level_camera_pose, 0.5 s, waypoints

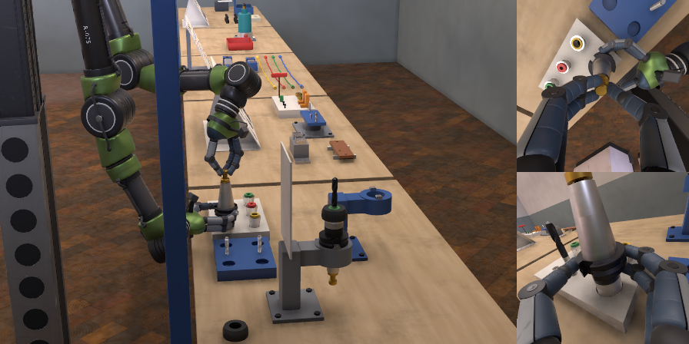R -99 766 1872, 77 4 64, 63 14 -76, 51, tips 0 -38 145, 12 35 146, -12 26 146. L -96 648 1874, 0 100 0, -76 0 -66, 7, tips 0 13 144, 12 -10 146, -12 -11 145. Base. Camera 1640, 0 33 94, 100 1 0
R475692718577504564563514424051t500500500i500500500m500500500 L476662718500600500424500434007t500500500i500500500m500500500 B500500500

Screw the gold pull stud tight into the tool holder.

R475691718577504564563514424036t500530492i500472492m500476491 L476662718500600500420500439000
